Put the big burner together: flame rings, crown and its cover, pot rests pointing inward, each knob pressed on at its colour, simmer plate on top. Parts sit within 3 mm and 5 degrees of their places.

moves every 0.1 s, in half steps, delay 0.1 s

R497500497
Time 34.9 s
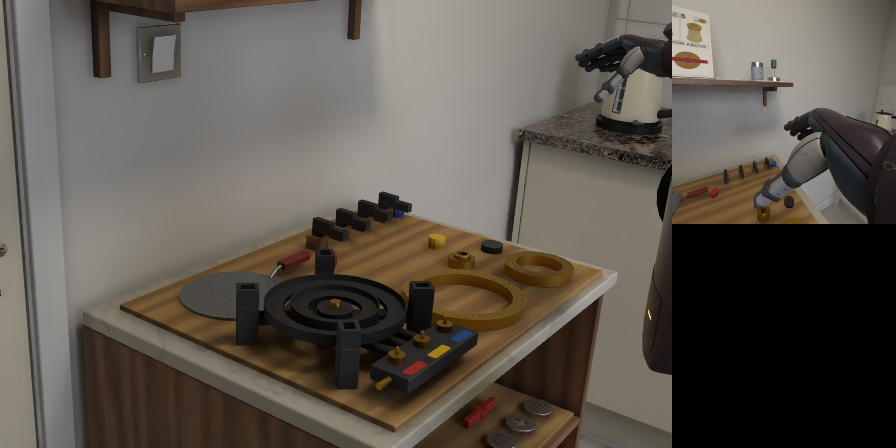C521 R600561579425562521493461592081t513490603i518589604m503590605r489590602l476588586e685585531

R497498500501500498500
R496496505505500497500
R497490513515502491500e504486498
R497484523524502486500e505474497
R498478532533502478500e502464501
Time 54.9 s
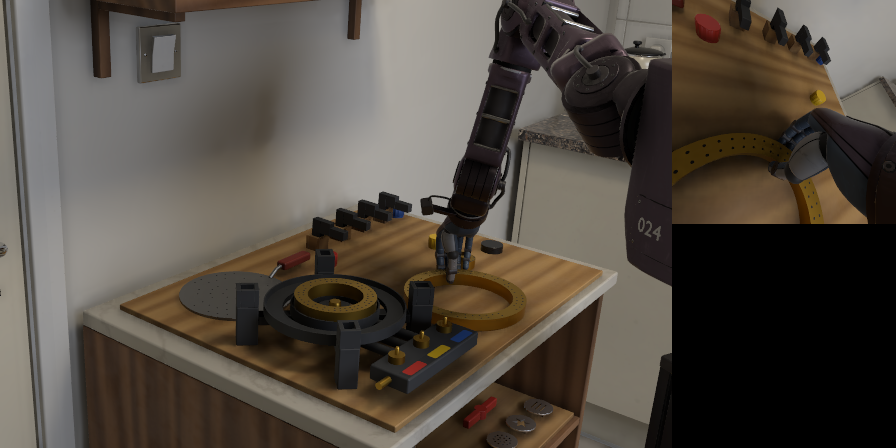C521 R556650596502598483487517598019t512523604i517555605m503555606r490555602l476556592e577538581

Rt501508498i500496499m500496499r500494500
Rt503526489i500487495m500490496
Rt506540477i499479490m500486494r500495498
Rt507543473i499477489m501486494r501493497
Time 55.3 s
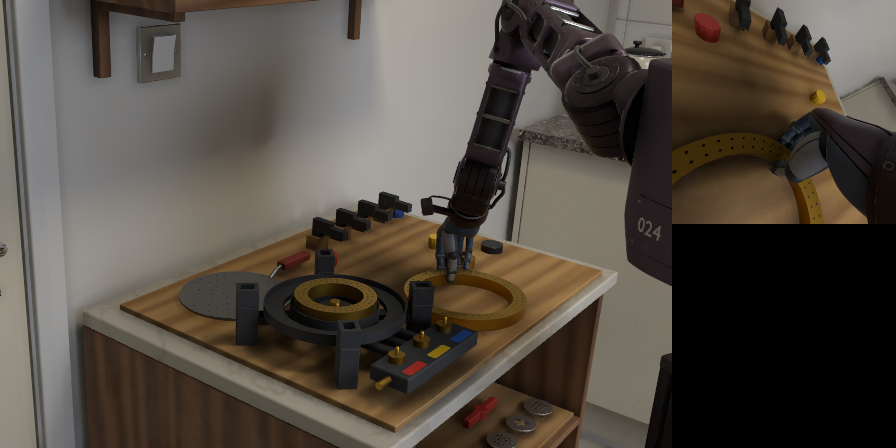C521 R557650596502598483487517598016t512525604i518553605m503554605r490552603l477551592e577538581

Ri500477489m501485494
Re504504501
Re527508504
Re539514506
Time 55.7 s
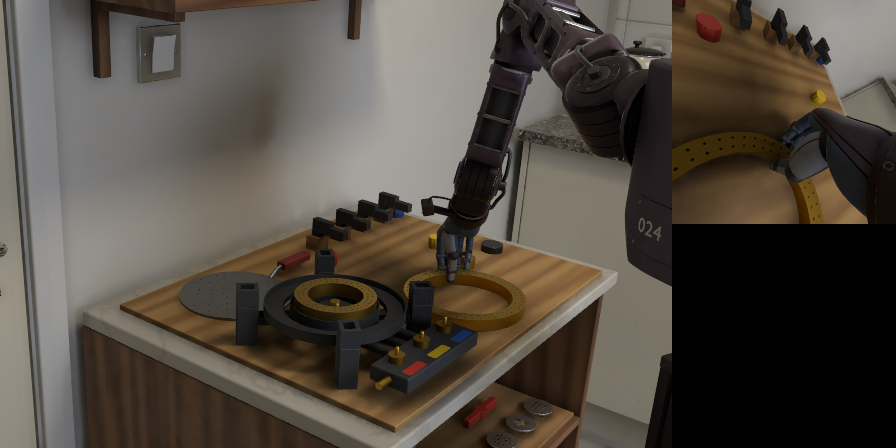C521 R557650596502599483486517598014t512526604i517553605m503554605r490552602l477550592e578539581

Re549518506
Re550522504
R500498497498500499500e544520502
R501488498493500497500e524498499
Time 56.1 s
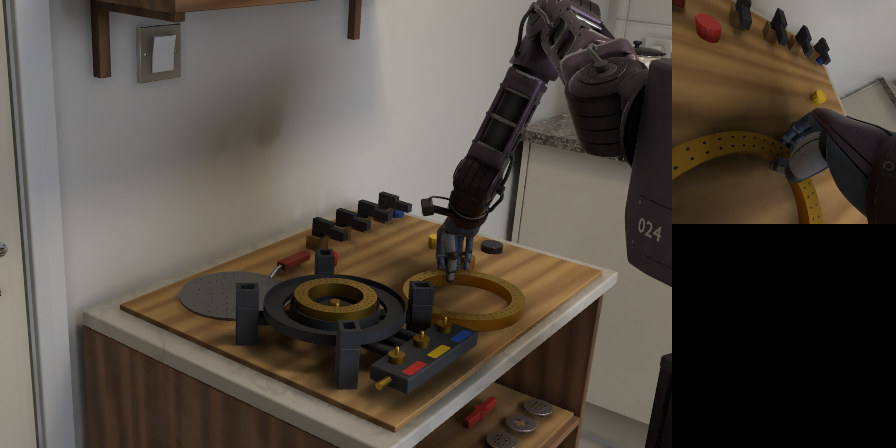C521 R557650596502599483487517598014t513526604i517553605m503554605r490551602l477550592e588542582

R500476500487500494500
R497458500482502493500
R493442497481504492500
R489416491485508496500
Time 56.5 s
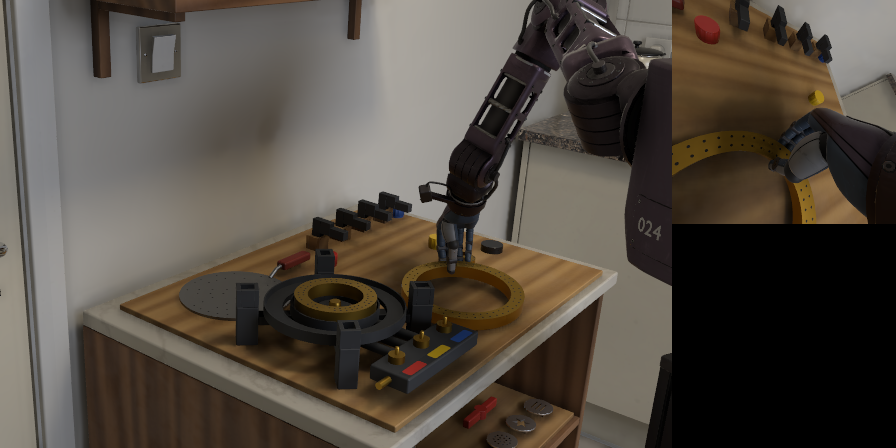C521 R557646597505597476487525596015t513525604i517552605m503553605r490550602l477550592e589538582

R484394485493512499500t504543472m501487494r500497499
R482386478497516500500e503414458
R477390471497516500500
R469396465496516499500
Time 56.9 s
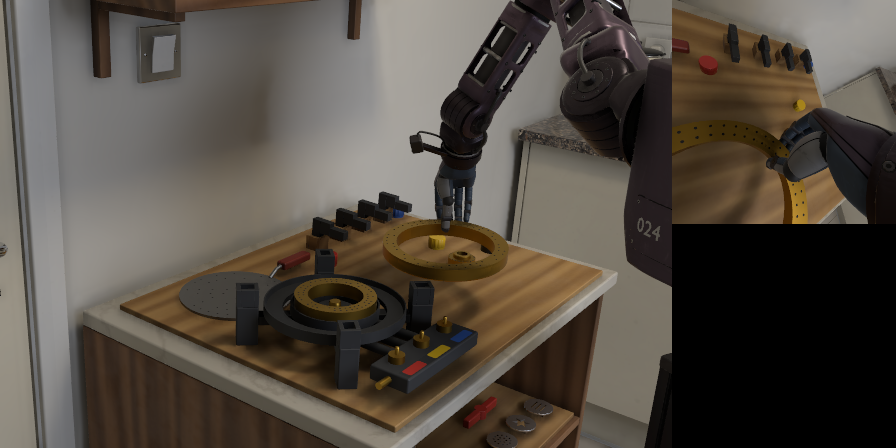C521 R553624594504596471497529596015t517526604i517553604m503552605r490547600l477550592e587520575

R462402462496516499500
R452408454496516499500t501543472i500476489
R444420448496516502500
R436436439496516502500
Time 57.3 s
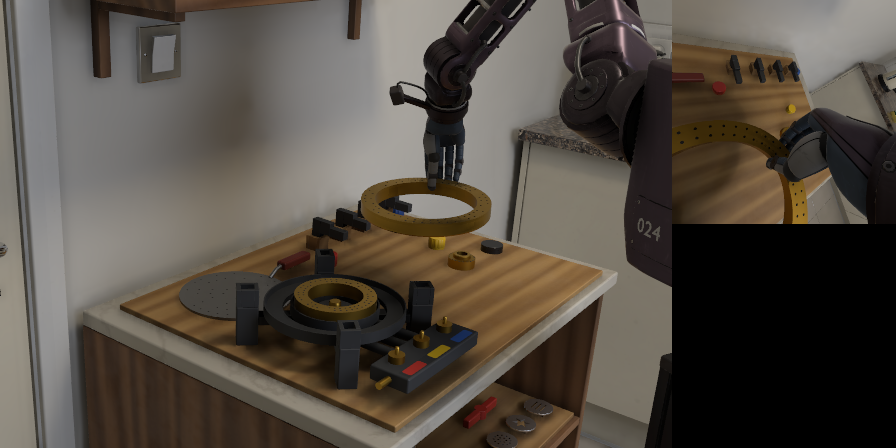C521 R546608588503596471506529596015t517526604i517553604m503552605r490547600l477550592e586507566

R429456432496516502500t500543472
R423484430496516502500e450520511
R423514430496516502500e436538523
R430546437496516502500
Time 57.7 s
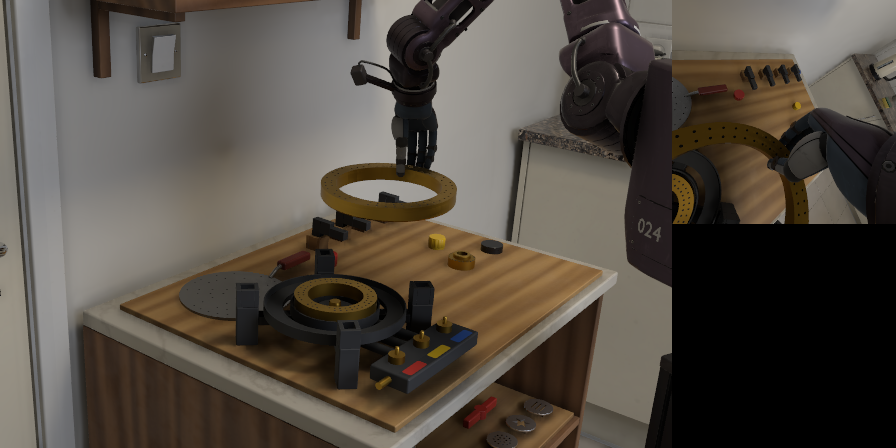C521 R530599573499596471518529594015t515526604i516553604m503553605r490547601l477550592e579504562

R441570445496516502500
R454586455496516502500e409566517
R465592464497516503500e421572516
R477588474497514503500e438574517
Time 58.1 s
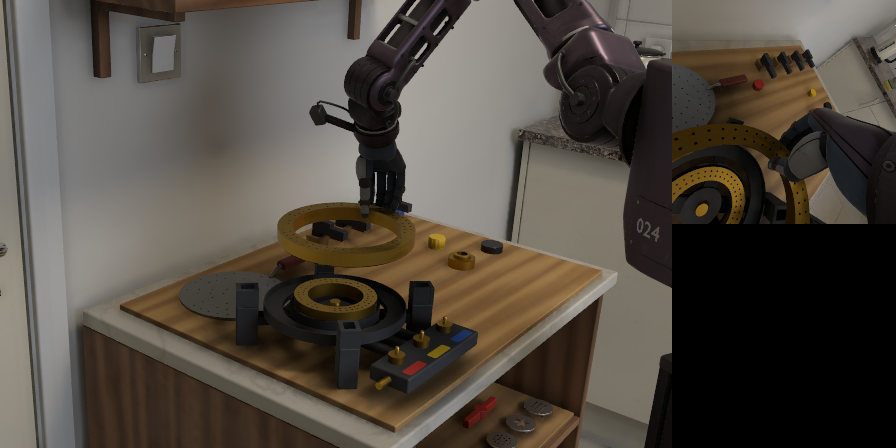C521 R519614563496596471529529591015t515526604i516553604m503553605r490548601l477550592e561514566

R485576480497512503500t501543472
R492554488497510503500
R496538492496506502500
R498518496
